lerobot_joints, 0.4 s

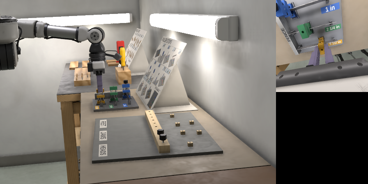R joints -101 101 94 114 82 81 -11, 562 319 79, 1 1 -100, -1 -100 -1, 15. Torso joints 621. Base. Camera 511 -1314 404, 12 97 -21, 99 -14 -5
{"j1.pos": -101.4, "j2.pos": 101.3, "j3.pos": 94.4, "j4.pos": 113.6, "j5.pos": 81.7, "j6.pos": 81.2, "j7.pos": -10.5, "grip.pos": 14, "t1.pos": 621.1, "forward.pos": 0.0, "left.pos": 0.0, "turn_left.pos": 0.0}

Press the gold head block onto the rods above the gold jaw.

{"j1.pos": -101.2, "j2.pos": 101.2, "j3.pos": 94.8, "j4.pos": 113.5, "j5.pos": 81.7, "j6.pos": 81.1, "j7.pos": -10.4, "grip.pos": 0, "t1.pos": 620.1, "forward.pos": 0.1, "left.pos": 0.0, "turn_left.pos": 0.0}
